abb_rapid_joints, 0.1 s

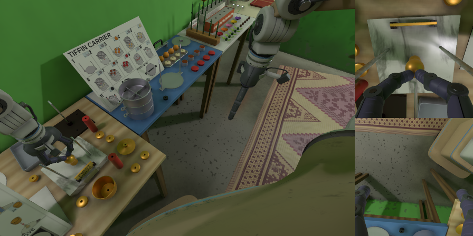R joints 132 62 -128 126 -78 14 30, 299 -387 229, 0 1 -100, -49 87 1, 126, tips 0 -74 146, 0 74 147. L joints 94 14 -118 69 -64 11 88, 464 199 94, 2 -1 -100, -50 87 -2, 1, tips 0 9 145, 0 -8 145. Torso joints 512. Base. Camera 81 -38 623, 52 -28 -81, -48 -88 0
T_ROB_R: MoveAbsJ [132.3,61.8,-128.5,126.3,-78.2,14.3,30.0], vmax, fine, tool0;
T_ROB_R: g_MoveTo 126.1;
T_ROB_R: Set_thumb [0.0,-74.4,146.1];
T_ROB_R: Set_index [0.0,73.7,146.7];
T_ROB_L: MoveAbsJ [93.6,13.6,-118.2,69.2,-63.7,11.5,87.9], vmax, fine, tool0;
T_ROB_L: g_MoveTo 0.5;
T_ROB_L: Set_thumb [0.0,9.5,144.6];
T_ROB_L: Set_index [0.0,-7.6,144.7];
Set_torso [512.4];
Set_base [0.0,0.0,0.0];

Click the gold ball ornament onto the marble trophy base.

T_ROB_R: MoveAbsJ [132.3,61.5,-128.4,126.0,-78.2,14.6,29.9], vmax, fine, tool0;
T_ROB_R: Set_index [0.0,73.6,146.8];
T_ROB_L: MoveAbsJ [92.3,13.3,-118.7,68.1,-62.6,11.3,87.3], vmax, fine, tool0;
T_ROB_L: g_MoveTo 8.0;
T_ROB_L: Set_thumb [0.0,11.6,145.5];
T_ROB_L: Set_index [0.0,-9.6,145.6];
Set_torso [511.4];
Set_base [0.1,-0.3,0.0];
